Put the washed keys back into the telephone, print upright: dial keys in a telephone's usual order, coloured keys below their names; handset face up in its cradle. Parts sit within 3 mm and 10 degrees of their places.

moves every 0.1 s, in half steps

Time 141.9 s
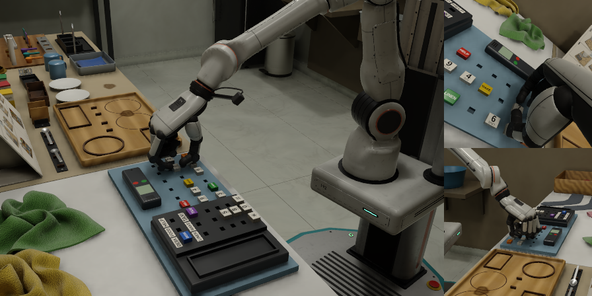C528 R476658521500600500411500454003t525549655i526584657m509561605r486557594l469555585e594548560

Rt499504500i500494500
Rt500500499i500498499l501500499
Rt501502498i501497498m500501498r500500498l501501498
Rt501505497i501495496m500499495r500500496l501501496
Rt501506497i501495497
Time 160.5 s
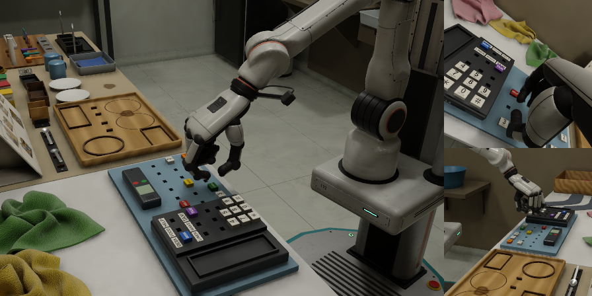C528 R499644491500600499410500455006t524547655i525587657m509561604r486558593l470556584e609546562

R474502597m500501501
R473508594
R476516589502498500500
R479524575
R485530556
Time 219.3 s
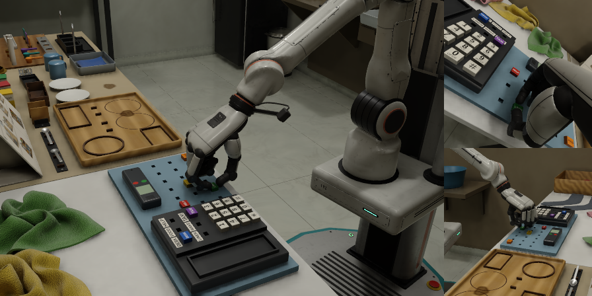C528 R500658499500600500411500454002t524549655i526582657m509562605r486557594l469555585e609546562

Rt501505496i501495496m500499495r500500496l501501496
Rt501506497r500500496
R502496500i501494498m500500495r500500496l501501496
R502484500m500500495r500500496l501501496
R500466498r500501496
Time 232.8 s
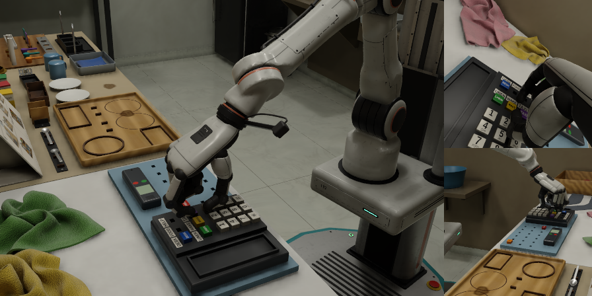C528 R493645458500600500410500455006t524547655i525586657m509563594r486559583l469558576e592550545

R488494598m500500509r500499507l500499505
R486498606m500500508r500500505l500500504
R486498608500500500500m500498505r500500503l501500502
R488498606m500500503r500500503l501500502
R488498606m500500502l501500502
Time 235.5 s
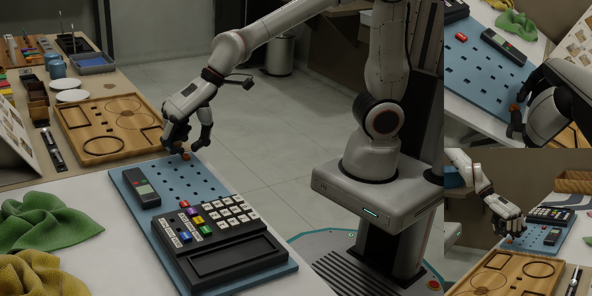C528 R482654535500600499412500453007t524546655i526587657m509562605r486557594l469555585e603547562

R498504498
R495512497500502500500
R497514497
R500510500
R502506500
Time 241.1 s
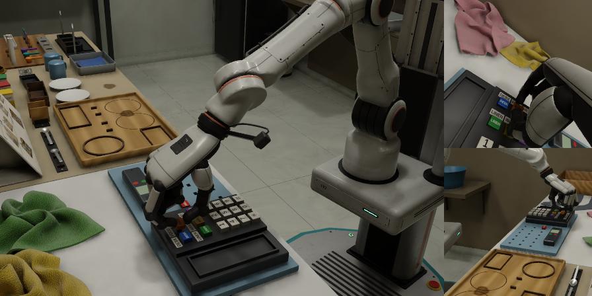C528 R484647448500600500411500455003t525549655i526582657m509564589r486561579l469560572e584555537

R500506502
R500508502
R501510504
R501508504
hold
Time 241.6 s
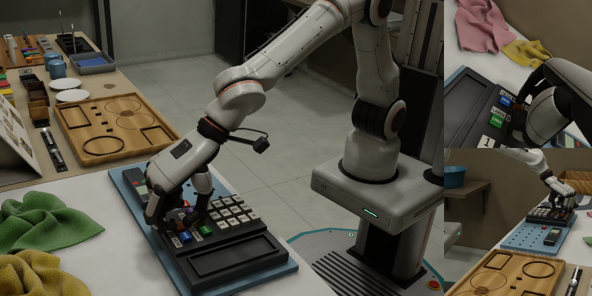C528 R484649448500600500411500455003t525549655i526582657m509564589r486561579l469560572e583555536

hold
R500498500t500505498i500495498
R500496502t500502499i500498499
Rt500499500i500501500
R502492502t500498500i500502500
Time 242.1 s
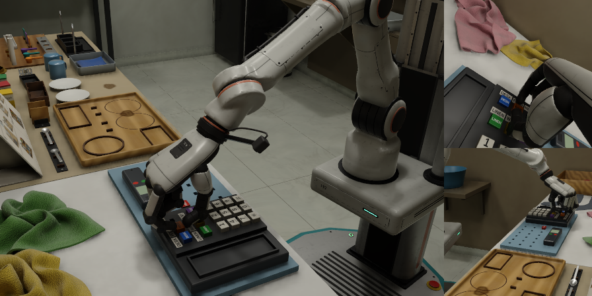C528 R484649448500600500411500455003t525549655i526583657m509564589r486561579l469560572e583555536

R503482507t500497500i500503500
R502474517t500498500i500503500m500499505r500498503l501498503
R502478546m500499508r500499505l500498504
R506486573m500499508r500497510l501497508
R508492594m500500509l500499505
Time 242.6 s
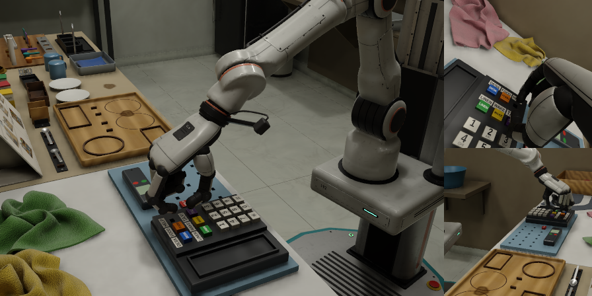C528 R485644460499600500411499455007t525546655i526586657m509563597r486559587l469557578e587552542

R506498600m500499508r500500505
R506512592m500498506r500500503l501500502
R506524575m499500503r500500503l501500502
R505536552502498498500m499500502r500498504l501500502
R503538531r500499502l500500502
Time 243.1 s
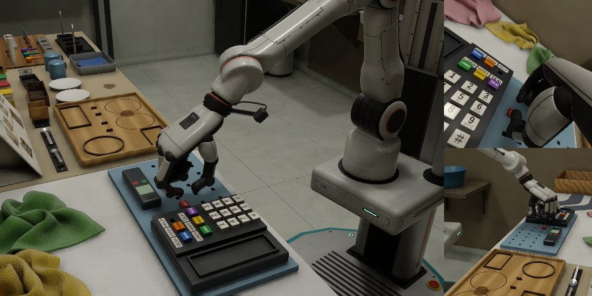C528 R486650480500600500411500454006t525546655i526586657m508562605r486557593l469557582e594549552

R501532515m500500501r500499502
R501520504i499500500l500499502
R502508500
Rl501499501
hold
hold
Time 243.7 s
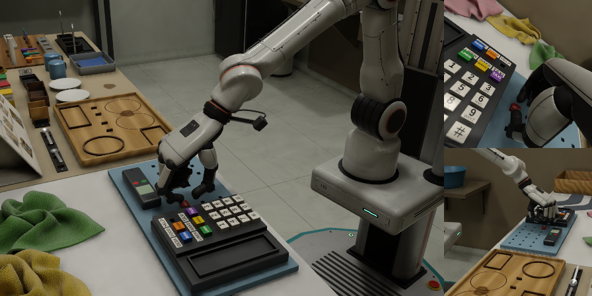C528 R486654481500600500411500454006t525546655i525587657m509562605r486557594l470555584e593549551

hold
hold
R500500500
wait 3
R496504499
R492512498
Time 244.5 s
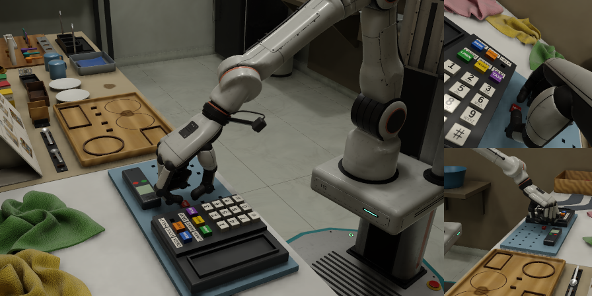C528 R485655480500600500411500454006t525546655i525587657m509562605r486557594l470555584e592549551

R494514499500498500500
R498510502i501500500
R502506502
hold
R502500500i499500500
hold
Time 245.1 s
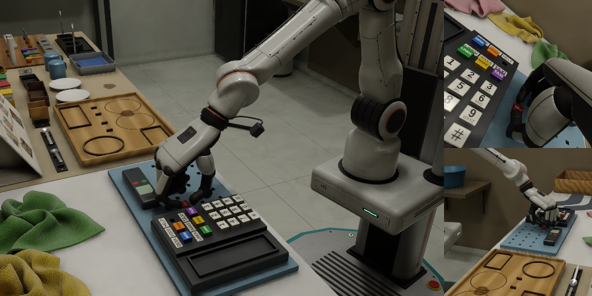C528 R485658480500600500412500453006t525546655i525587657m509562605r486557594l470555584e591550550

Rt500505500i500495500
hold
Ri501494500
Rt500499500i500499500
Rt500501498i500497498m500500499r500500499
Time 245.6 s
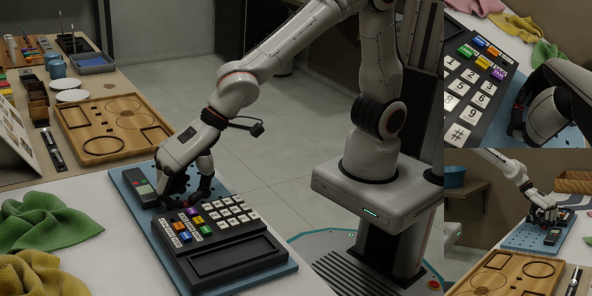C528 R485658480500600500412500453002t524549655i526583657m509562605r486557594l470555584e591550550

Rt500504497i500496497m500500496r500500496l500501497
Rt501505497i501494496m500500495l501501496
Ri501495497m500500495r500500496
R502490502t501506498i501494498m500500495r500500496l501501496
R502476502i501494498m500500496r500500496
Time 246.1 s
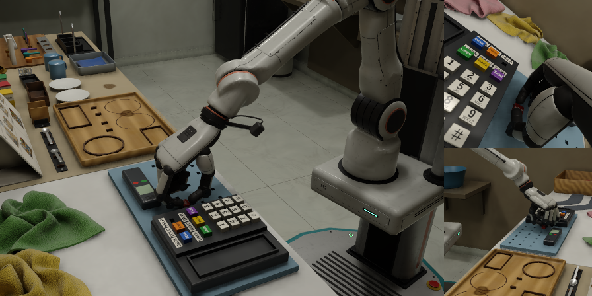C528 R485657480500600500412500453002t525549655i526582657m509562598r486557588l470557579e591550550

R500456498m500500496r500500496l500501497
R498436489m500500496r500501496l500501497
R495430468
R489444440500502500500t500507497m500500496r500501496l500501497
R486466425m500501496r499501496l500501497
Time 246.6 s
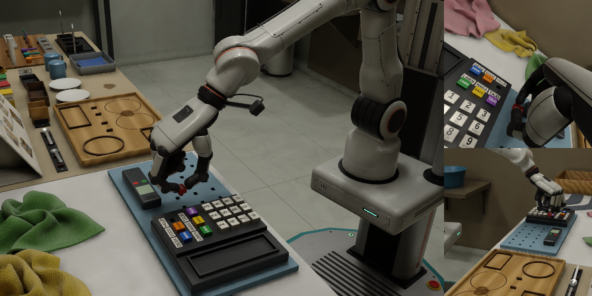C528 R483642470500600500411500454002t525549655i526582657m509562592r486558583l469558575e592549549

R487488423500502500500
R489502432498502500500
R491514449498502500500m500501499r500502499
R493516468498502502500
R497516485498502502500
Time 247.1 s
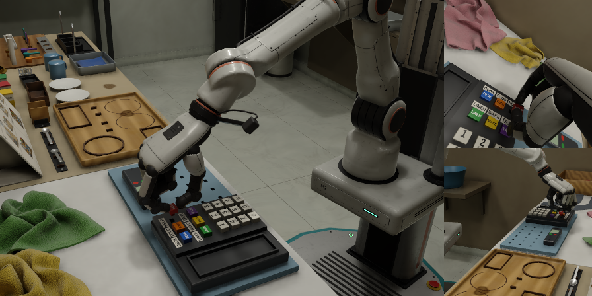C528 R480644456500600500410500456003t524549655i526582657m509564590r486560580l469559573e584554540

R500512498r499502499
hold
hold
hold
hold
R502498500500502500500
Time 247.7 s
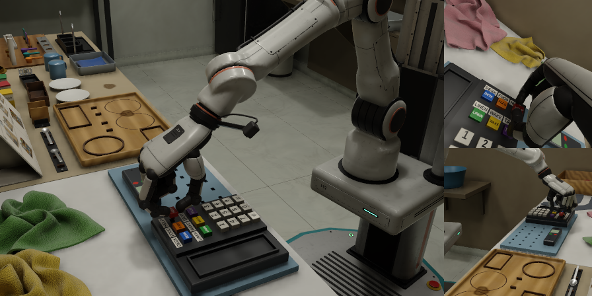C528 R480645455500600500410500456003t524549655i526582657m509564589r485561580l469559573e584554540

R500502500500506500500
R500506500500510500500
R500506500
R502506500
R502508502
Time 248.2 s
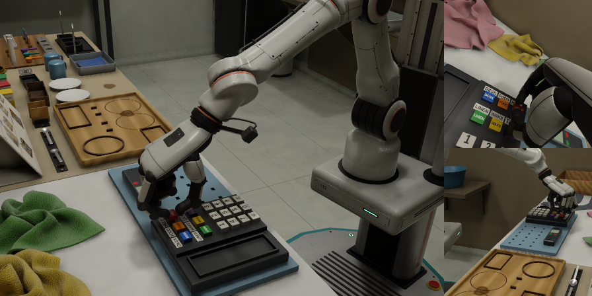C528 R480647455500600500408500461003t524549655i526582657m509564589r485561580l469559573e583554539

R502510502
R500510500
hold
hold
hold
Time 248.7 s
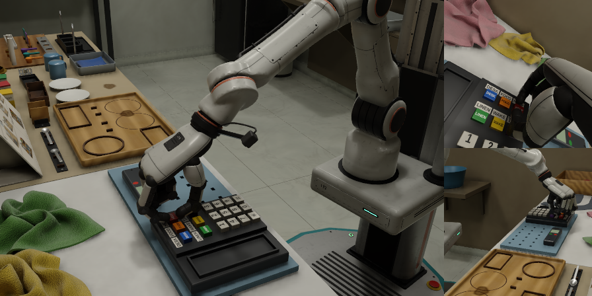C528 R480649455500600500408500461003t524549655i526582657m509564589r485561580l469559573e583555538

R502498502t501505498i501496498
R502496502t500502499i500499499
Rt500499500i500501500
R500492502t500498500
R500480502t500497500i500502500
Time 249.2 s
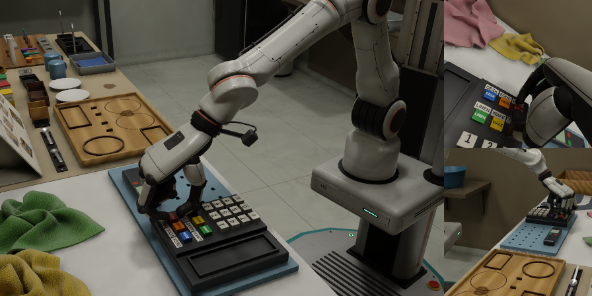C528 R480648455500600500408500461004t524548655i526583657m509564589r485561580l469559573e583554539

R498468510i499504500m500499505r500498503l501498503
R484462533500498500500t500493500i499508500m500499508r500499505l500499505
R468466560t499488502i498513499m500499508r501496507l501496506
R457480581500498500500t498484504i498516501m500500509r500498508l501498507
R453494590500496500500i498512503m500499508r500500505
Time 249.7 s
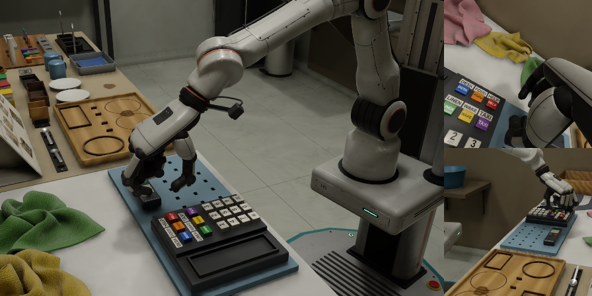C528 R474641466500600500409500459022t523536657i524596657m509562599r486557587l469555579e584553543

R450498593r500501505l500501504
R453500592500498500500t500499500m500500503r500500503l501500503
R458512585500498500500r500500503
R462524576500498500500r500499502
R471534555502498502500
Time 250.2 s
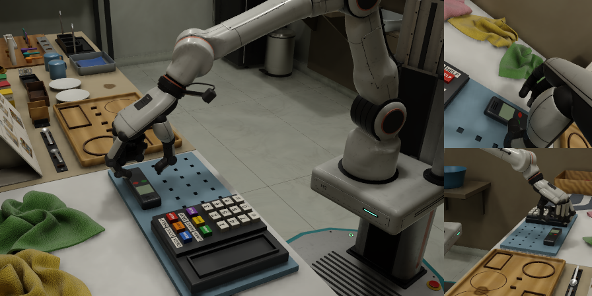C528 R460645491500600499410500456031t523530658i523603660m509562605r486557593l470555584e580553549

R484536533502498502500
R495532515502496500500
R499520506
R502508502
R502500500500500502500
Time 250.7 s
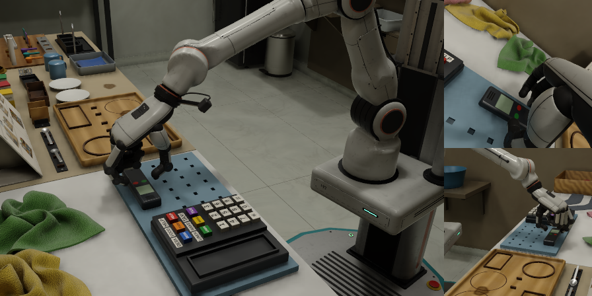C528 R458651494500600500411500454031t523530658i523603660m509562605r486557594l470555584e577554550

R502498500
hold
R502500500
R502510500
R502520502500498500500
R502524502
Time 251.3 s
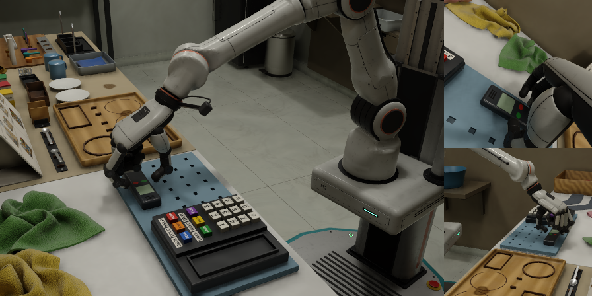C528 R458654494500600500411500454031t523530658i523603660m509562605r486557594l470555584e576554550

R502520502
R502516500
R500510500
R502504500
hold
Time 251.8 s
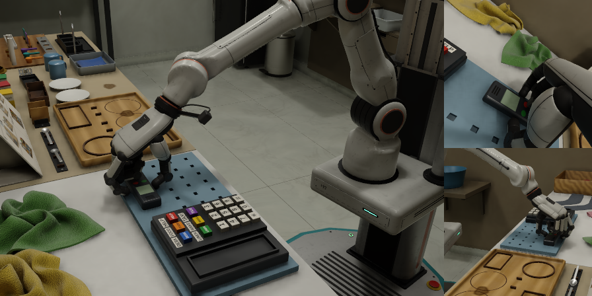C528 R458658494500600500411500454031t523530658i523603660m509562605r486557594l470555584e575555549

hold
Rt501503496i501498496
Rt501505497i501495497
Rt501504497
Ri500496500
Rt499499501i500498499
